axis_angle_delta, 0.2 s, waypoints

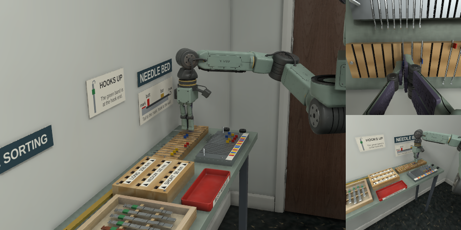R 714 -115 65, 0 0 -100, 1 100 0, 1. Base. Camera 220 1232 523, 37 -89 -28, -93 -37 -3

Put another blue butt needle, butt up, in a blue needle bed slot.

position: -7.6 2.6 0.6; rotation: -1.00 0.01 -0.08 0.2; gripper: 0.0
base: 0.0 0.0 0.0
